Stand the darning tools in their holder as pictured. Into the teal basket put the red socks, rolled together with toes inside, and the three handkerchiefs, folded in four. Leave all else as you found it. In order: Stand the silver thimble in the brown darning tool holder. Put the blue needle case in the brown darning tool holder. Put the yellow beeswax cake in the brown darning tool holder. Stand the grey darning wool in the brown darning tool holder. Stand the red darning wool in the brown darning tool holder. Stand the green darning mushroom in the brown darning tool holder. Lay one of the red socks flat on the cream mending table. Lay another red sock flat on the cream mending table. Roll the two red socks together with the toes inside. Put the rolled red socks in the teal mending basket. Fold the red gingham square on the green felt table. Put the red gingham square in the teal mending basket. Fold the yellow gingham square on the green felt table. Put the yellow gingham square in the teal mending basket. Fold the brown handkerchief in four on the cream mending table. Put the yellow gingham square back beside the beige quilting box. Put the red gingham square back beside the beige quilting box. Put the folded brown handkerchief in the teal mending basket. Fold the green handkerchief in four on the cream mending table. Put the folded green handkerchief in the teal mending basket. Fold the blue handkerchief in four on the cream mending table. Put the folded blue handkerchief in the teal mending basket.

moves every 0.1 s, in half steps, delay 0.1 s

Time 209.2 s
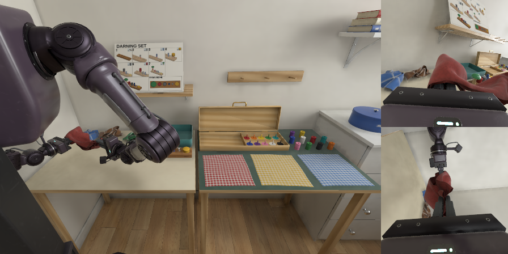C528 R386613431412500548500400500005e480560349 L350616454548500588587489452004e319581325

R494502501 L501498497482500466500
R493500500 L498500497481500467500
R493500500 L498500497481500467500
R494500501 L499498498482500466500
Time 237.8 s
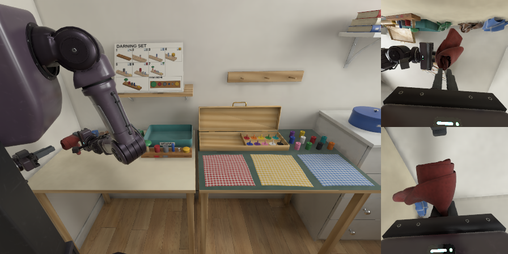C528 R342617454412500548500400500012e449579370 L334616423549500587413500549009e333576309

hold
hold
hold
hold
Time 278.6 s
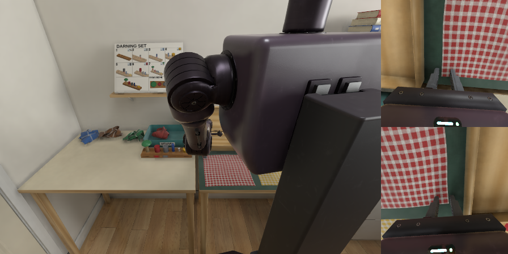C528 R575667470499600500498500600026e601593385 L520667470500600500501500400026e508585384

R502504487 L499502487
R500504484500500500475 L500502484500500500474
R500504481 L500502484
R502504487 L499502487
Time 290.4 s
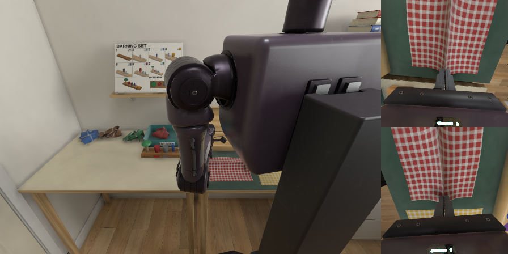C528 R576659443500600502499498600002e613596361 L520658442500600502501502400002e503596353

R499438533509500499500 L499440533510500501500
R500440539509500499500 L498440540509500499500
R499446542509500499500 L499444542509500499500
R501454541509500499500 L499452542510500501500
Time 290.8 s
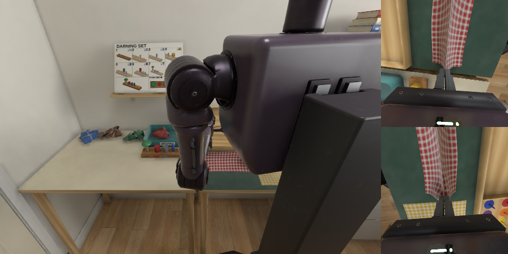C528 R576646451500600509499491600002e617596366 L520646450500600509501509400002e503596356

R500460539509500499500 L499462538510500501500
R499472531510500501500 L499472531509500499500
R501482521510500501500 L499482522507500500500
R502490511 L499490510505500501500
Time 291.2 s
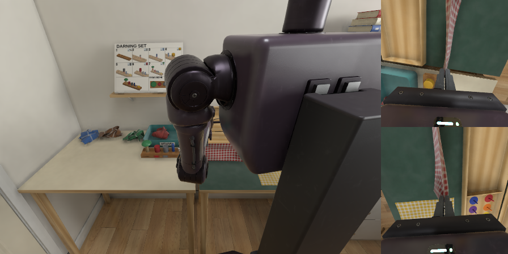C528 R576639459499599516499484599002e617596372 L520638459500599516501516401002e503595361

hold
hold
hold
hold
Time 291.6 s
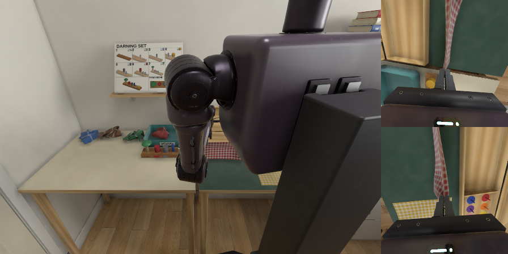C528 R576638460499598517499483598002e617596372 L520638459500599517501517401002e502594362

hold
hold
hold
hold
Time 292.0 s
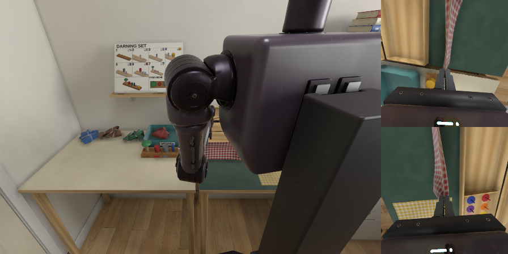C528 R576638460499599517499483599002e617596372 L520638459500599517501517401002e502594362

hold
hold
hold
hold
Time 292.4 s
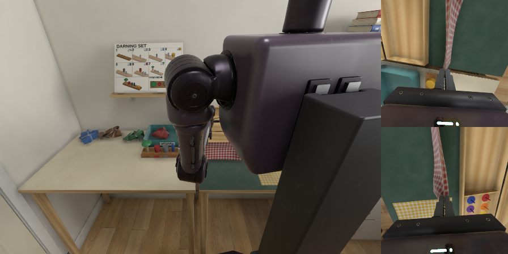C528 R576638460499599517499483599002e617596372 L520638459500599517501517401002e502594362

hold
hold
R500508488504500500500 L500508488504500500500
R500518477509500499500 L498518478509500499500
R500518465513500499500 L499520466512500500500
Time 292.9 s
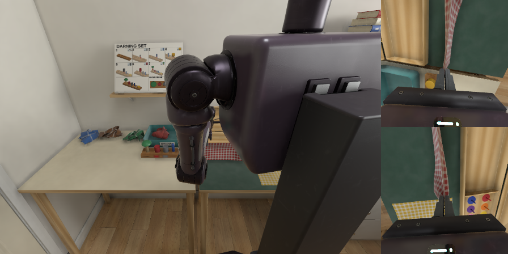C528 R576639459499598519499481598002e618596371 L520639458500598519501519402002e502595360

R502514460513500499500 L499516459514500501500
R502516457516500500500 L500516456517500501500
R501518455518500499500 L499516454517500501500e468500438
R500520453518500499500e547486470 L499520454516500500500e467496436
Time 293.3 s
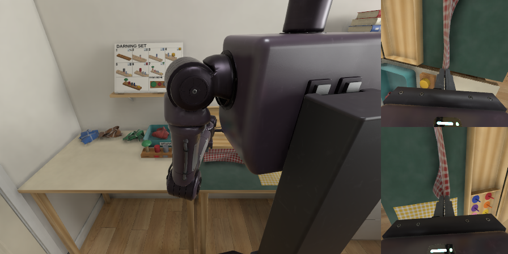C528 R576643450499595530499470595002e627595362 L520643449500595530500530405002e496596348

R500524453517500501500e544484472 L500524453519500500500e460492440
R500528453519500500500e547482477 L500528453519500500500e453488444
R502530452519500500500 L499530452519500500500
R502532452519500500500 L499532454519500500500
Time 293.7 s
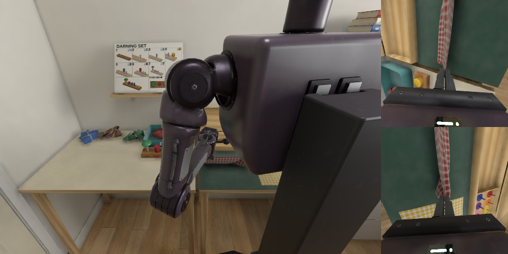C528 R576649440499590543499457590002e638591356 L520649440500590543500543410002e487594334

R501532455518500499500 L500532456519500500500
R501534458518500499500 L499534459518500499500
R503536461519500500500 L499536459518500499500
R502534464519500500500 L501534462519500500500
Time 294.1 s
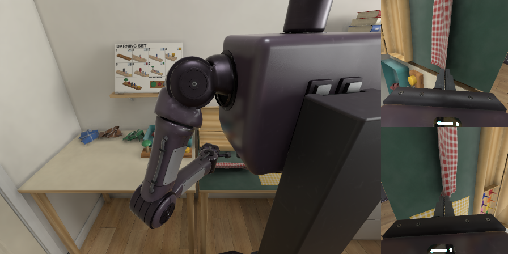C528 R576656431499584555499445584002e643588353 L520656430500584555501555416002e478590325

R501530467518500499500 L499530466517498501500
R502526471516502500500 L499526470517498501500
R502522476514502501500 L500522477514500501500
R501516483510500501500 L500516484510500501500
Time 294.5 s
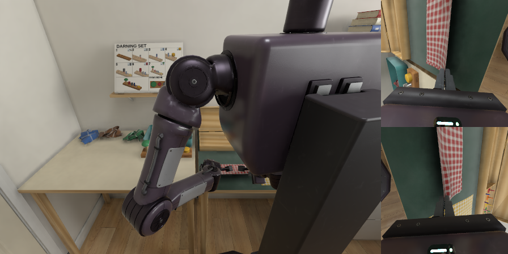C528 R576663424499576565499435576002e643587349 L521663423500576565501565424002e476587320

R501510490506500499500 L498510489505500501500
L500504496503500501500
hold
hold
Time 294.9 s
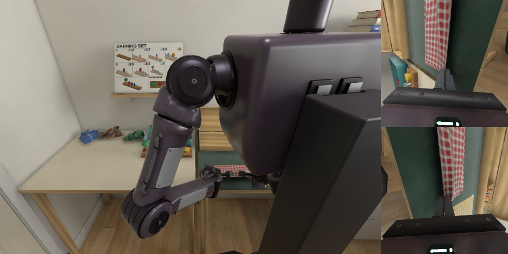C528 R576665423499573568499432573002e642587347 L521665422500573568501568427002e476587318

R501496502500500500518 L499496503500500500518
R501492506 L499492505
R501492506 L500490507
R501494506 L500492504
hold
